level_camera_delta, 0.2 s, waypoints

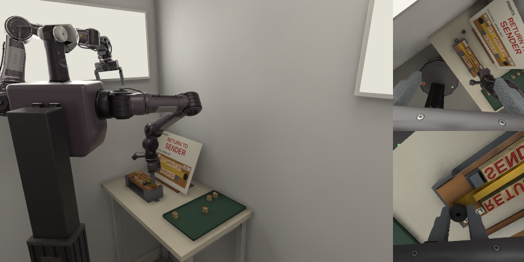R -242 631 1235, 0 100 0, -21 0 98, 24. L -456 126 1364, 10 99 13, 99 -10 3, 110. Base. Camera 738, 0 28 96, 100 1 0

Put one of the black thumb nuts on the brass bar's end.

R499503500500500500492 L500500500
